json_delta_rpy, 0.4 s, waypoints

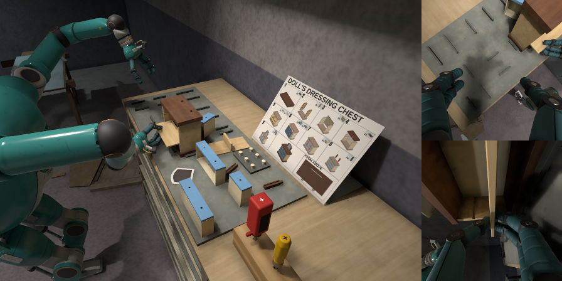R 536 107 73, 71 70 -4, -2 -4 -100, 0, tips 0 -8 145, 12 9 146, -12 9 146. L 517 357 212, 37 -22 -90, -50 -87 1, 101, tips 0 60 146, 12 -58 147, -12 -58 147. Base. Camera 513 -813 689, 20 77 -60, 97 -26 0

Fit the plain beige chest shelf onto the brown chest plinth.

{"right": {"position": {"x": 10.1, "y": 1.9, "z": -0.1}, "rotation": {"roll": -0.1, "pitch": 0.0, "yaw": 0.0}, "thumb": {"thumb_x": 0.0, "thumb_y": 16.2, "thumb_z": -8.1}, "index": {"index_x": 0.0, "index_y": -15.8, "index_z": -7.9}, "middle": {"middle_x": 0.0, "middle_y": -13.7, "middle_z": -6.7}}, "left": {"position": {"x": 0.0, "y": 0.1, "z": 0.0}, "thumb": {"thumb_x": 0.0, "thumb_y": 0.2, "thumb_z": 0.0}, "index": {"index_x": 0.0, "index_y": -0.3, "index_z": 0.0}, "middle": {"middle_x": 0.0, "middle_y": -0.3, "middle_z": 0.0}}, "base": {"forward": 0.1, "left": -0.1, "turn_left": 0.0}}
